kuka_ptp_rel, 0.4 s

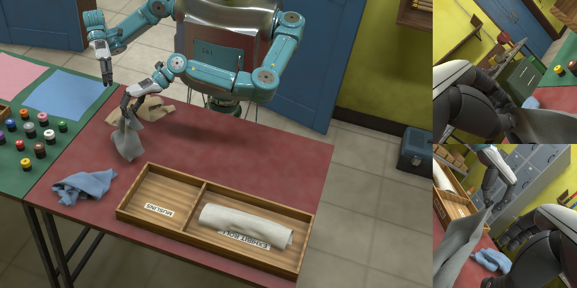R joints 13 42 32 135 77 -80 -8, 446 -312 972, 35 22 -91, 77 48 42, 52, tips 15 13 124, 21 80 125, 4 81 125. L joints 92 1 -80 88 31 -59 58, 573 -177 968, 32 -26 -91, -72 56 -41, 0, tips 14 -42 123, 21 -54 124, 4 -55 125. Torso joints 212. Base. Camera 1644 384 2025, -69 -17 -70, -29 95 6

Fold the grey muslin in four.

R: PTP_REL {A1 0.14, A2 0.10, A3 -0.02, A4 0.00, A5 0.05, A6 -0.04, A7 0.12}
R: GRIP(52.4)
L: PTP_REL {A1 7.66, A2 0.85, A3 3.64, A4 2.99, A5 8.98, A6 -11.13, A7 0.78}
